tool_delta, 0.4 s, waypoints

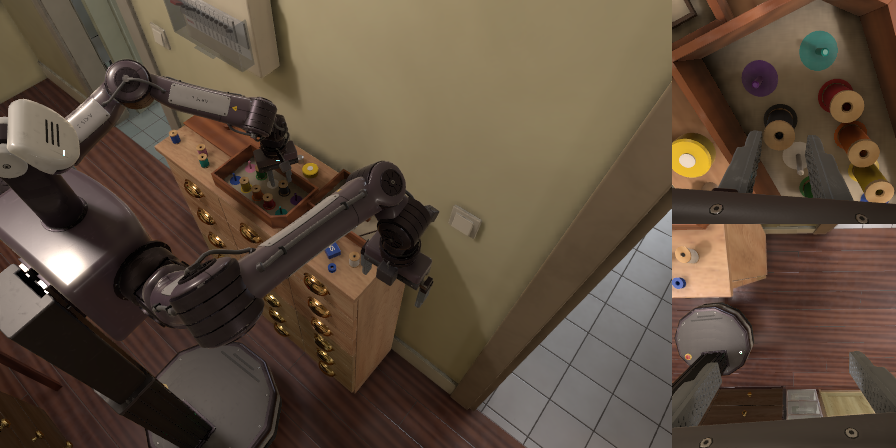R 92 808 410, 0 100 0, 81 0 -59, 110. L -184 1023 856, 0 100 0, -94 0 -33, 37. Base. Camera 1087, -2 83 56, 100 2 0

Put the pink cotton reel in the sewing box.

R500499499 L390592478499492486500 B500500500
